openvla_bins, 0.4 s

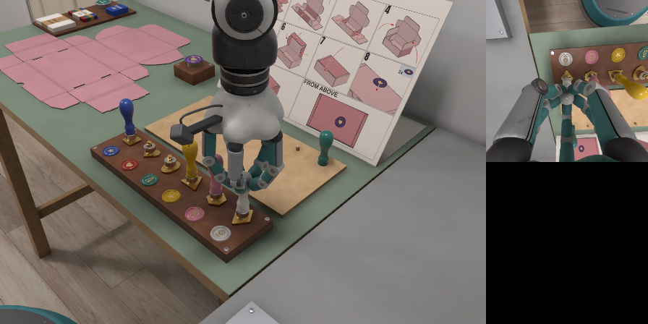R 1 22 675, -1 79 61, 22 -60 77, 16, tips 0 -16 145, 15 -5 146, 9 13 145, -10 13 146, -16 -5 145. Camera 527, 1 -79 -61

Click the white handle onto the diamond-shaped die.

127 125 126 128 128 128 51 128 128 128 127 126 129 127 129 127 128 128 128 127 131 127
